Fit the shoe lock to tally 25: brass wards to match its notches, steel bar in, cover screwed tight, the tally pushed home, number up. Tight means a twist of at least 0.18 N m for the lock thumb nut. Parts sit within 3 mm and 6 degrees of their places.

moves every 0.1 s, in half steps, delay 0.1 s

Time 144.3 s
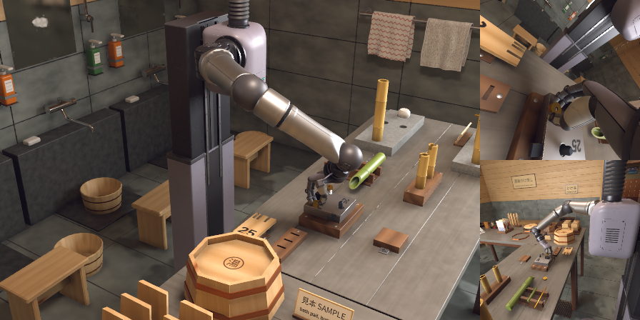C527 R552703590499600500460499592016t512524604i520552604m505554605r492537546e504621584

R505498504499534498500t501503500i500499500m500498500
R505498504499520498500t501499500i500502500m500501500
Rt502498500i500503500m500502500
Rt501498500i500503500m500503500
R500498503500500500500t501498500m500502500
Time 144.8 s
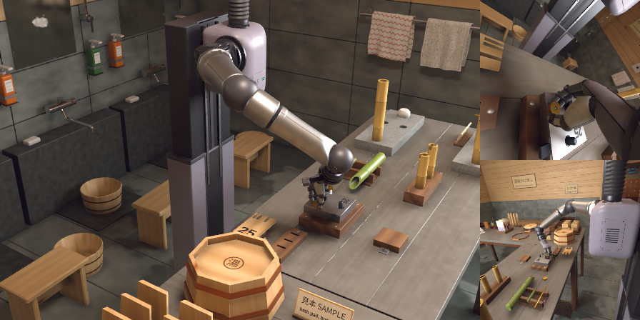C527 R553703590500600500479500598021t512522604i521555605m505556606r492537546e500621583

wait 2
Rt500500499
Rt500501500m500501500r500499502
Rt500500501i499501500r500499504
Rt500499501i499502501r500499504
Rr500499505
Rr500499504
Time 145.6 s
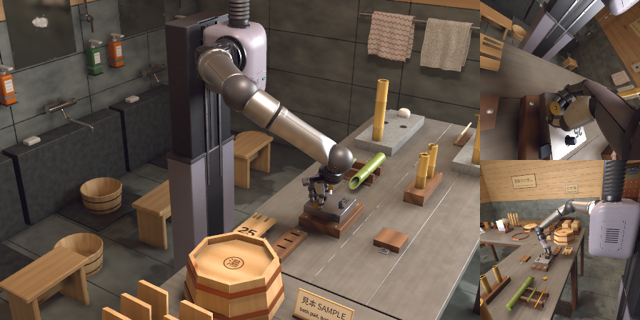C527 R553703590500600501479499598025t512520605i520558605m505559606r492535550e500621583

Rr500499504
Rr500499503
hold
hold
R498498501500472500500
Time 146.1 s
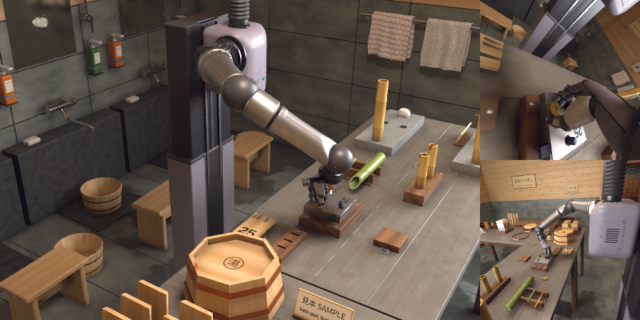C527 R553703590500600501479499598026t512520605i520558606m505559606r492534555e500621583

R498496501500432500500
R500496503500400500500
R502496503500386500500
R501498502500380500500
R500500500498380501500t500502500i500497500m500497500
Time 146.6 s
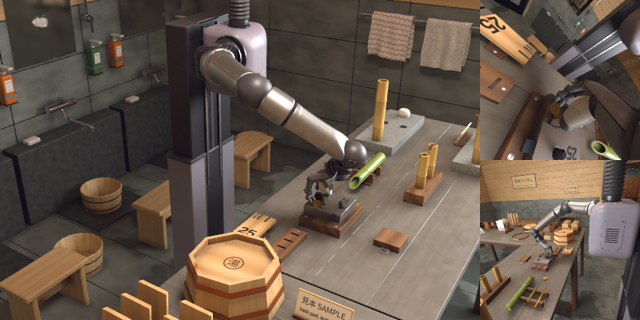C527 R553703590500600501423500564026t512520605i520558606m505559606r492534555e511621587

R498500501498408501500t500505500i500493500m500494500
R500500503500446500500t500505500
Rt500503500i500493499m500494499
Rt500507498m500496498
R501498502t501518494i498491497m500492496r500500498
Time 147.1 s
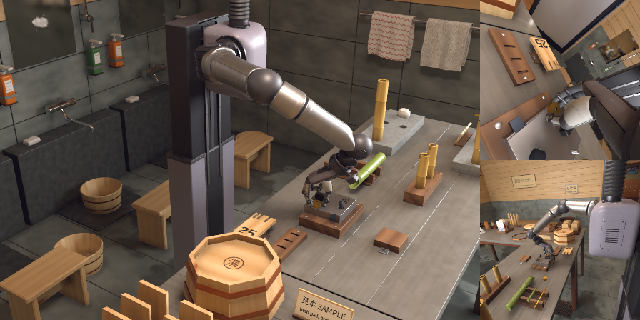C527 R552703590500600501404500528018t513522605i520553606m505554606r492534555e515619589

Rt502528489i498487495m499488494
Rt502528488i498486494m499487493r500500497
Ri498485494m499486494
Rr500500498
Rt501526489r500500498
Rr500500498
hold
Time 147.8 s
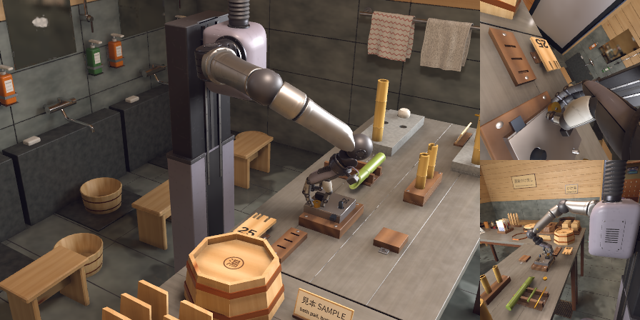C527 R553703590500600501404500528015t514525604i521552605m504553605r492534550e516619589

R500498503498504501500r500500498
R500498503498512501500
R500498503500520500500
R500498503499526498500t500526489r500501499
R500498503499528498500
R501496504500530500500
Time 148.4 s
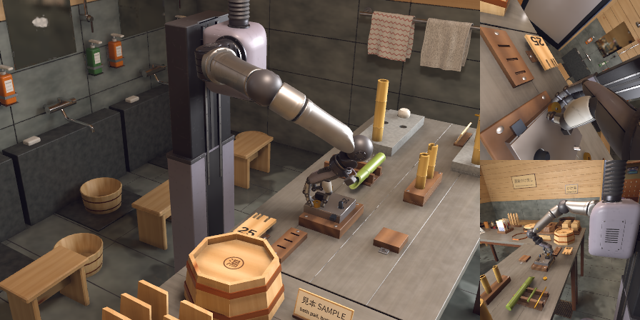C527 R553703590499600500407499537015t513525604i521552605m504553606r492534549e515620589

R501496504500530500500t503526489m501485493r500501499
R501498504500530500500
R499498506500530500500
R501498504500530500500
R501498504500530500500t507526489r500501499
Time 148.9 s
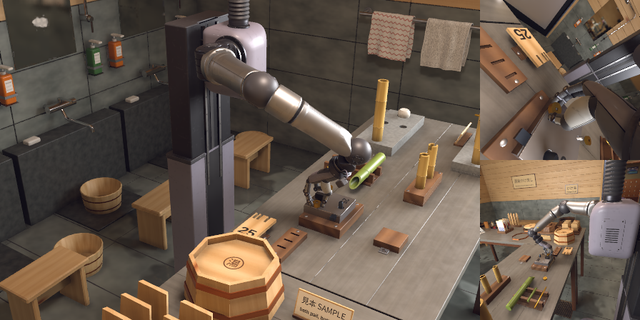C527 R552703590499600500419499558015t509525604i521550605m507554606r492535547e512621587

R501496504500528500500
R502496506500528500500
R502496506500530500500t510527489m497483492
R502496506499530498500
R502496506499530498500
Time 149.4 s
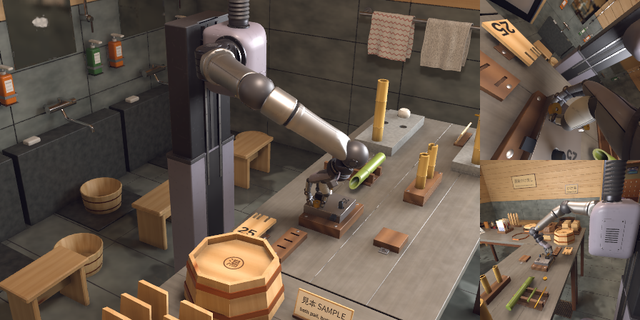C527 R552703590499600500433499574014t508525604i521550605m507555606r492536547e509621586

R502496506499528498500t511527489i496488495
hold
R504496505500510500500t512527488
hold
hold
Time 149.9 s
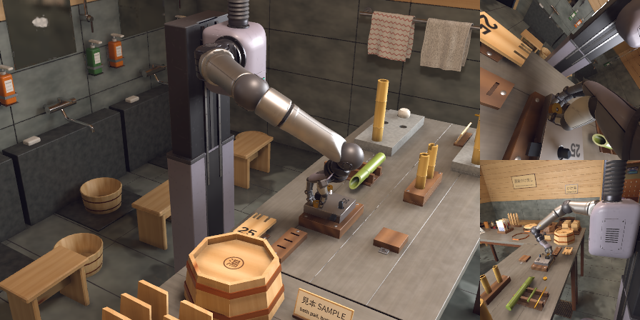C527 R552703590499600500444500583015t510525604i520550605m506555606r492536547e507621585

hold
Rt507519494i498492497m499488495
Rt501504499i500498499m500497499
Rt499499500i500501500m500501500
Rt500498500i500502500m500502500
R504498505t500497500i499503500m500503500
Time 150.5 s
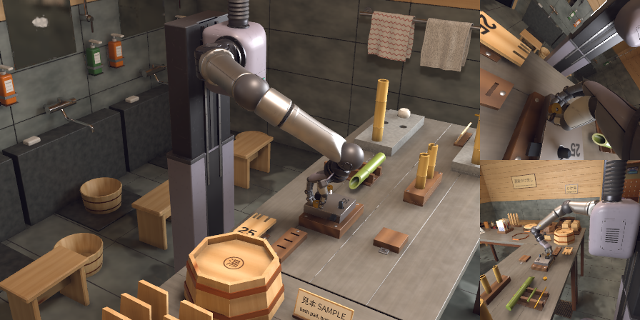C527 R552703590499600500444499583018t511523604i521551605m506556606r492536547e507621585

Rt500496500i500506500m500505500r500500501
Rt501496500i499507500r500499504
Rt501498500i499506499m499501499r500497505
Ri500503500r500498506
Rt501500500
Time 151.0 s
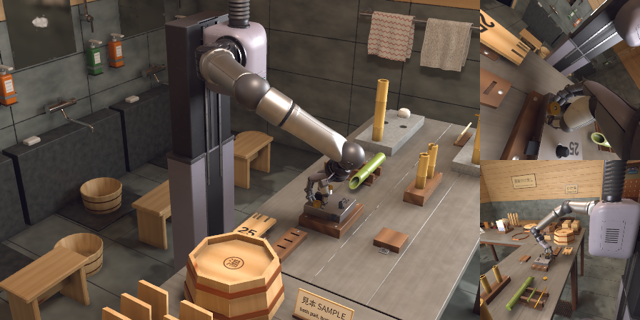C527 R553703590500600500444499583029t511519604i520559605m506561606r492535550e508621585

Ri500499500r500500504
Ri500499500
hold
hold
R500496503500462500500t500501500
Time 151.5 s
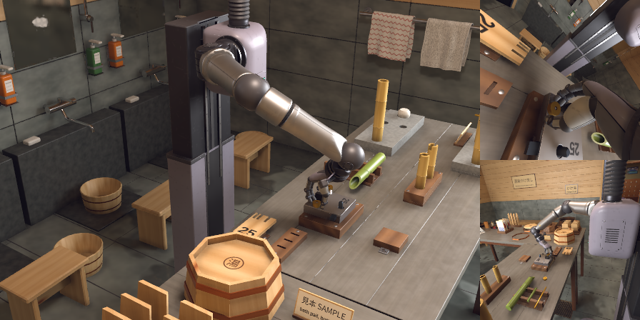C527 R553703590499600500444499583028t512519604i520560605m505560605r492534555e508621585

R500496503500422500500t501506499i500498499m500497499r500500499
R501496502500394500500t501500500i500501500m500500501r500500501
R501500502500392500500t501505500i500498500m500497500r500500499
R501500502500422500500t501512497i499494499m500494498r500500498
Rt502523492i499488497m500489495
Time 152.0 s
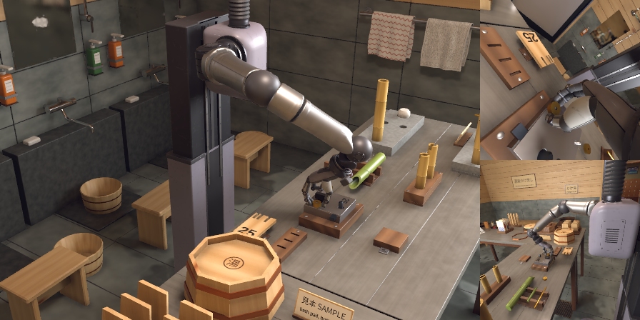C527 R553703590500600500406500534021t513523604i520557605m505557605r492534555e515619589

Rt502525490i499487496m499489495r500500498
Ri499488497m499489496r500500498
Rr500500498
Rt502523491m500489496r500500498
Rt501516495i498492498m501493498r500500498
Ri498493498r500500498
Rr500500498
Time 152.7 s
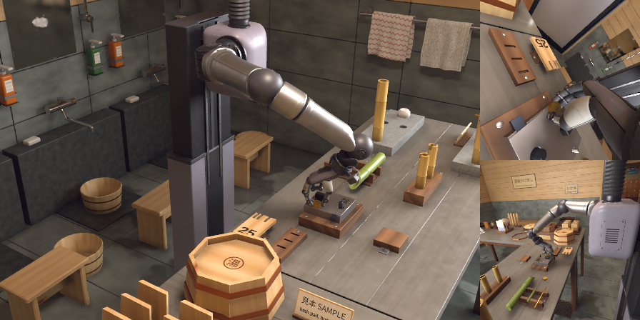C527 R553703590500600500404500528017t513525604i519555605m505555604r492534550e516619589

Rr500500498
R498498501500504500500
R497498502500514500500
R497498502500522500500r500501499
R498498504500528500500t502518494i499492498
R498498504500528500500t503521492i499491497m499491496
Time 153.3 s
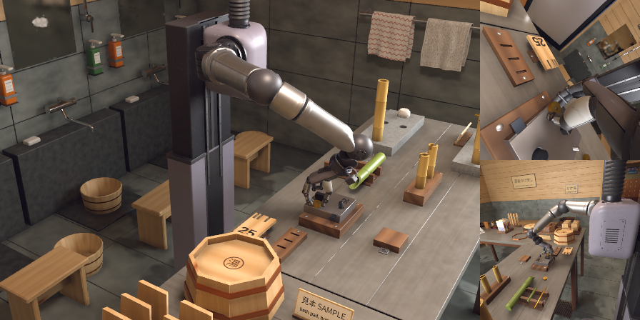C527 R553703590500600500406500535017t512525604i519555605m505555605r492534548e515619589

R498498504498530501500t504524491i499490497m499490496r500501499
R498498504500530500500t505525490i499489497m499489496
R498498504500530500500i499490497
R498498504500530500500t507525490
R498498504500530500500
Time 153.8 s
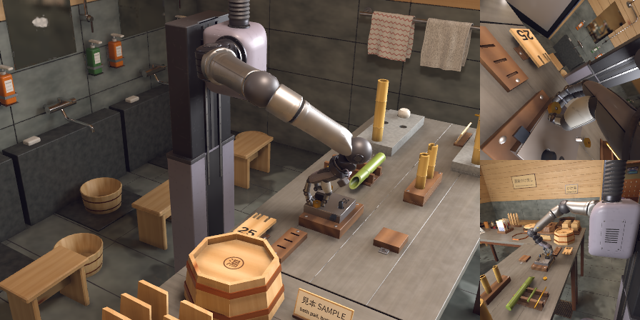C527 R553703590500600500417500555016t509525604i520553605m505555605r492536547e513620588

R499498506500530500500
R499498506500530500500t510525490m500489495
R499498506500530500500
R500498507500530500500
R500498507500530500500
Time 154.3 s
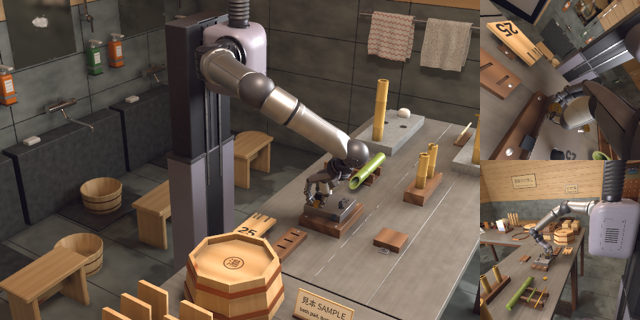C527 R552703589500600500429500570015t513526604i520552604m505555605r492536547e510621587

R500498507500530500500
R502498509500526500500m499487494
hold
R503498508
hold
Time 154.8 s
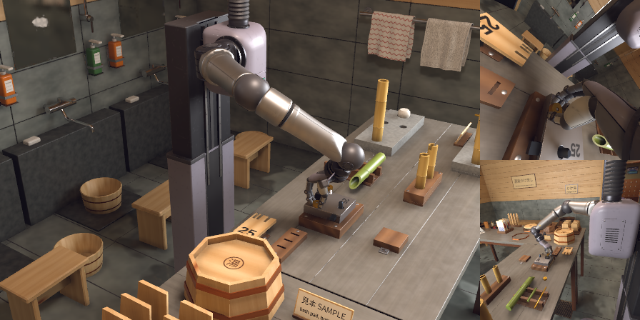C527 R552703589499600500444500583015t512526604i520551604m506556605r492536547e507621585

hold
Rt506519493i498496498m499490496
Rt502507498i499498499m500496499
Rt500499500i500501500m500501500
Rt500498500i500502500m500502500
Rt501497500i500503500m500503500
Rt500497500i500503500m500504500
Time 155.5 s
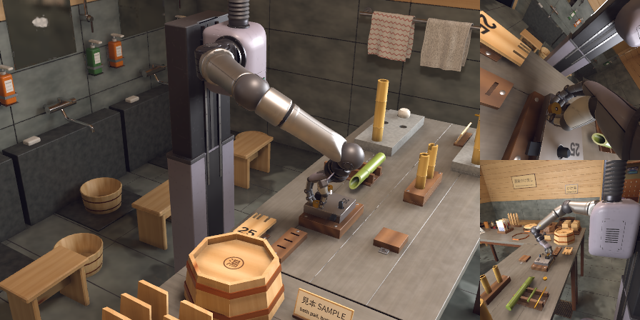C527 R552703590499600500444500583021t511522604i520554604m506558605r492536547e508621585

Rm500501500
Rt500499500
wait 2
R500486503t501496500i500504500m500503500r500499503
R500472507500496500500t501495500i500506501m500504500r500499504
R506466525500480500500t501494500i500507501m500504500r500500505
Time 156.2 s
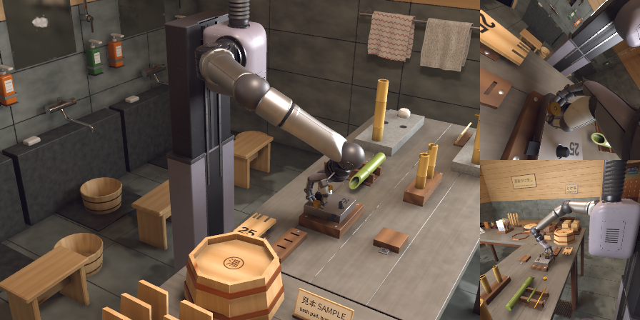C527 R553702590500600500444500583027t512519604i520558604m506561605r492535548e507620585

R514468547500458500500r500499505
R525476574500424500500r500499504
R531486592500394500500r500499503
R531496599500374500500
R528502596500366500500r500500501
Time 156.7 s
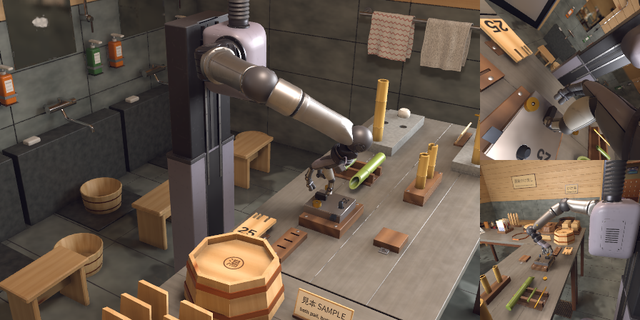C527 R557697602500600500412500548036t512514604i520563605m506564605r492534554e518616591

R527508590500364500500
R527510587500364500500
R528514589500362500500
R528520591500364500500
R529528593500372500500
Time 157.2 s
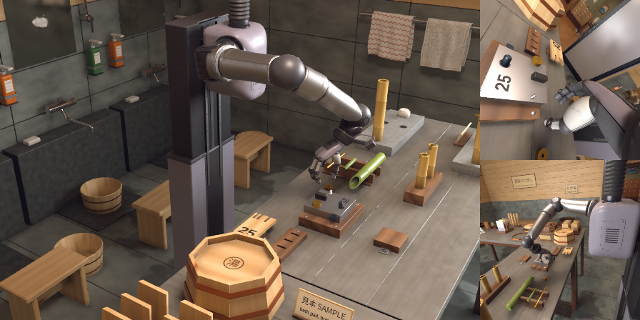C527 R563700621500600500413500450036t512514604i520564605m506564605r492534555e534613605

R527536590500386500500
R521540572500414500500
R513540548500444500500
R505528524500472500500
hold
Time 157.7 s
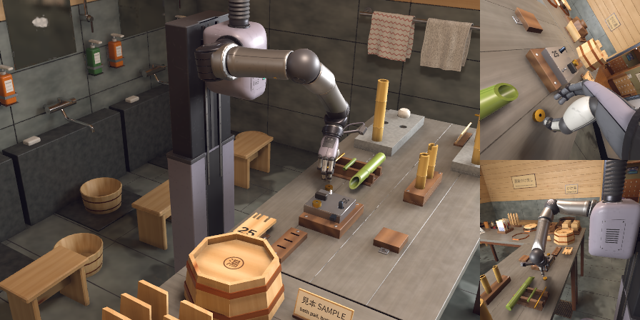C527 R568707636499600499465499406036t512514604i520564605m506564605r492534555e542615616

R500504503
hold
hold
R500512500
R500524500
R500534500
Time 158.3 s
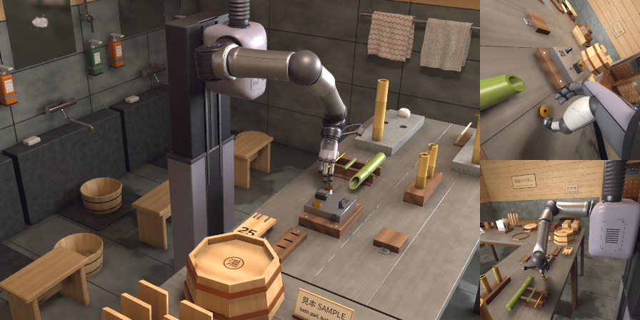C527 R568710637499600500467500405036t512514604i520564605m506564605r492534555e543617617

R501534502
R500532503
R500528500
R498518501
hold
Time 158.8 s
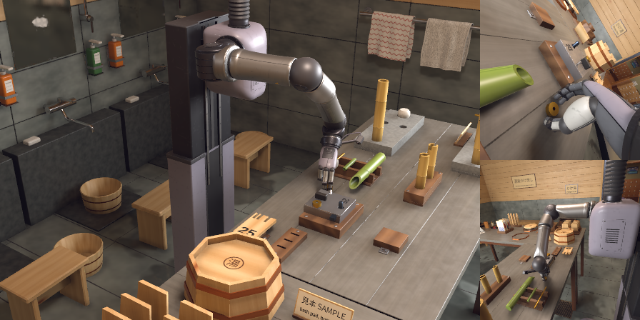C527 R568717637499600500467499406036t512514604i520564605m506564605r492534555e544622618

hold
Rt500504500i500496500m499496500
Rt500511500i500490500m499490500
Rt500504500i499498500m500499500
Ri499498500m500498500
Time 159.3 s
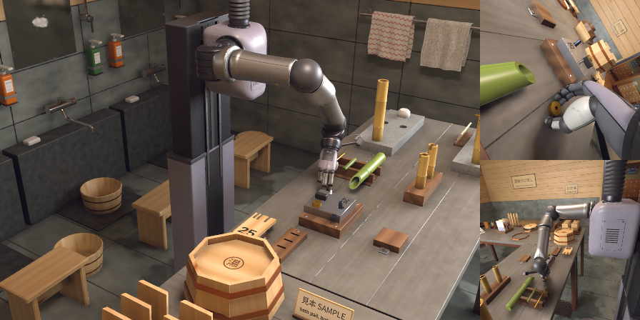C527 R568717637500600500467499406025t513520604i520558605m505558605r492534555e544622618

Rt500503500i500496500m500496500
Rt500503500i500495500m500495500
Rm500495500
Rt500499500i500499500m500499500
Rt501505499i500497499m500498499
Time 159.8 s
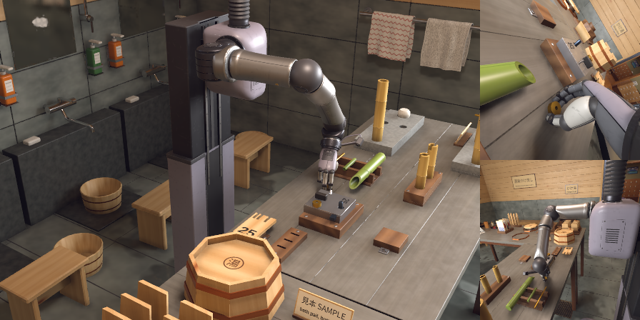C527 R568717637500600500467500406021t512521604i520555606m505555605r492534555e544622618

Rt501510498i499495499m500496499r500500498
Rt501513497i499494498m500496498
Rm500495498r500500497
Rt501512497i499493498m500494498
Rr500500498
Rt501513497r500500498
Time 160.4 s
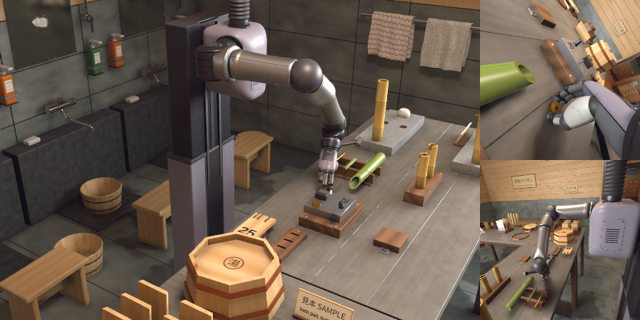C527 R568717637500600500467500406017t513523604i520553605m505554605r492534552e544622618

Ri499493498r500500498
Rt501513496m499493497r500500498
R499492498500496500500r500500498
R499480496500490500500
R498466484500470500500
R496454468502440499500r500501499
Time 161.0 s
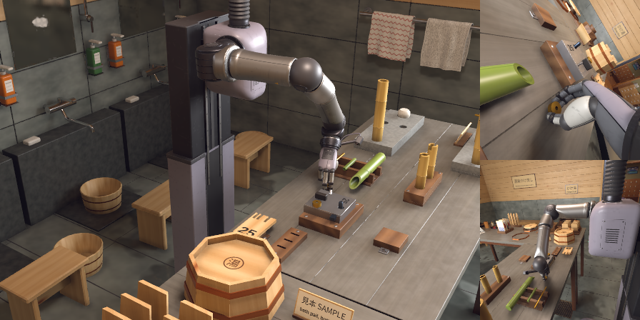C527 R568716636500600500471500404017t513524604i520553605m505554605r492534549e543621618

R494450455502412499500e463424453
R491450447500392500500
R491456447500382500500
R492460449500376500500m500494498r500501499
R492462449500374500500
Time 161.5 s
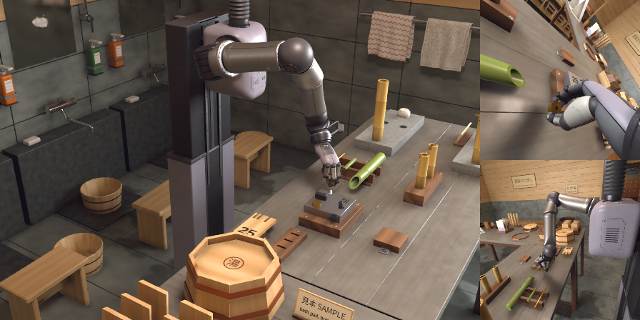C527 R567705625500600500548500412017t513524604i520553605m505554605r492535548e533601607

R491464447500374500500
R491464444499376498500
R491466437499380498500
R489474441500398500500
R489490451498426501500
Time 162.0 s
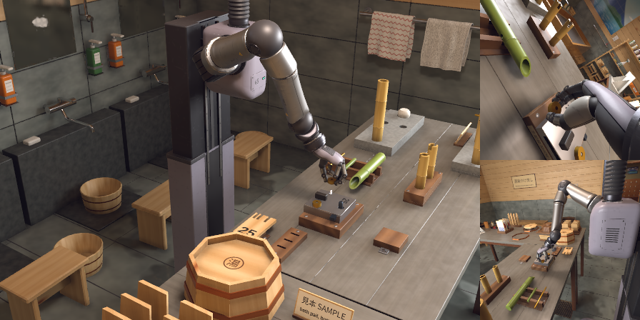C527 R566698612501600501598499482017t513524604i520553605m505554605r492536547e510590595

R492500469498456501500
R497504485
hold
hold
R501498502500500500500
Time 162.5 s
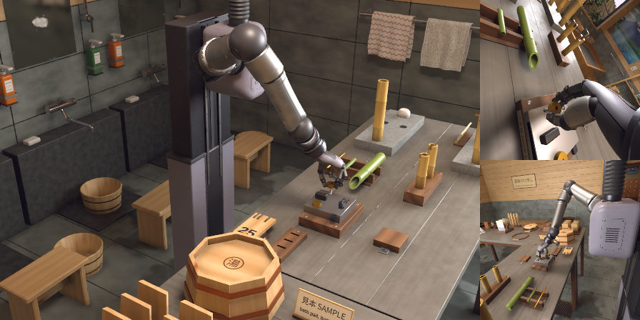C527 R564698608500600500600500501017t513524604i520553605m505554605r492536547e505592591

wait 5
R502498503
Rt500513496
hold
hold
hold
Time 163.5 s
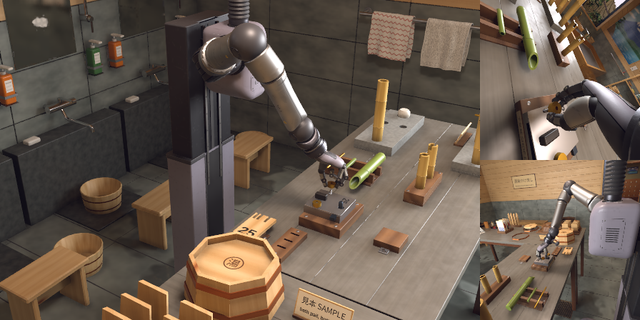C527 R565698608500600500600500501017t512524604i520553605m505554605r492536547e505592591

R500506503
R501510504500500497500
R501512504
R501512502
R500510503
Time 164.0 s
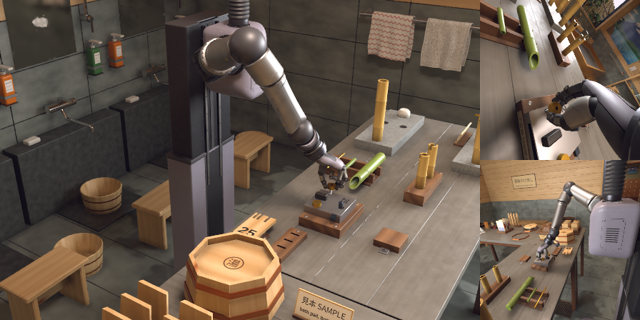C527 R565700608501600501600499501017t512524604i520553605m505554605r492536547e505593590

R500510503
R500508503
R501508502
hold
R501502502
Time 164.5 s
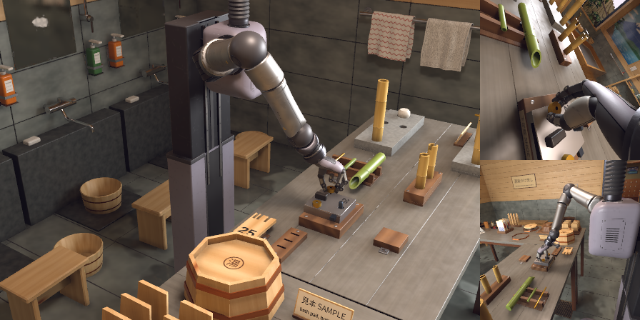C527 R565703608501600501600499501017t512524604i520553605m505554605r492536547e505596589

hold
R501498502
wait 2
R502498503501548502500e527492517
R504498502500598503500
R501498502500636503500e580492548
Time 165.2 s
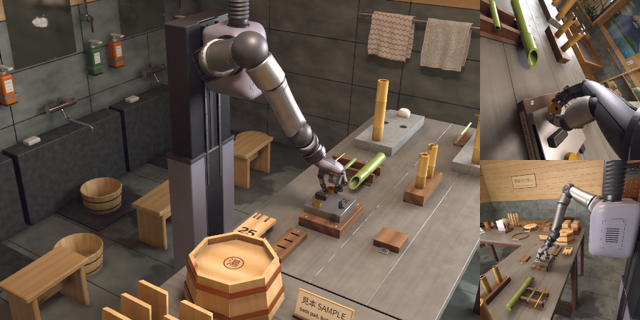C527 R565703608501600502598499478017t511523604i520552605m505553605r492536547e509595592

R500498500497648502500t503514496i499496499
R497500500498652501500
R498498501498652501500
R498498501498652501500t504515496
R498500504500652503500
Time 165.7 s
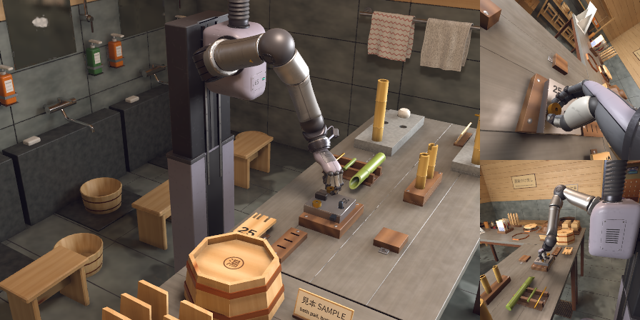C527 R565703608501600500525500403017t511522604i520551605m505553605r492536547e526598601

R498500504501652502500
R498500504501652502500
R498498504500652500500
R499498506500652500500
R501500504500652500500
